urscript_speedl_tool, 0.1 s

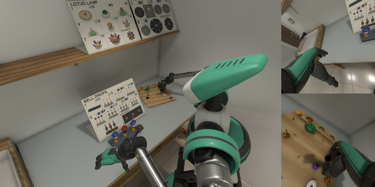R 199 875 1328, -1 100 1, -45 -1 89, 20, tips 17 22 107, 17 72 108, 6 43 75, -10 40 66, -22 39 59. L -111 652 411, 1 100 -1, 95 -1 -31, 96, tips 15 12 123, 21 -106 124, 4 -106 125, -13 -107 122, -28 -104 102. Base. Camera 883, 0 56 83, 100 0 0

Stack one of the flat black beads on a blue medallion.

speedl(in_tool([0.000, 0.000, 0.022, 0.00, 0.00, 0.00]), a=5) # right
rq_move(201) # right
set_thumb([0.000, 0.000, 0.000]) # right
set_index([0.000, 0.000, 0.000]) # right
set_middle([0.000, 0.000, 0.000]) # right
set_ring([0.000, 0.000, 0.000]) # right
set_little([0.000, 0.000, 0.000]) # right
speedl(in_tool([0.000, 0.000, 0.000, 0.00, 0.00, 0.00]), a=5) # left
rq_move(0) # left
set_thumb([0.000, 0.000, 0.000]) # left
set_index([0.000, 0.000, 0.000]) # left
set_middle([0.000, 0.000, 0.000]) # left
set_ring([0.000, 0.000, 0.000]) # left
set_little([0.000, 0.000, 0.000]) # left
set_base([0.000, 0.000, 0.00])
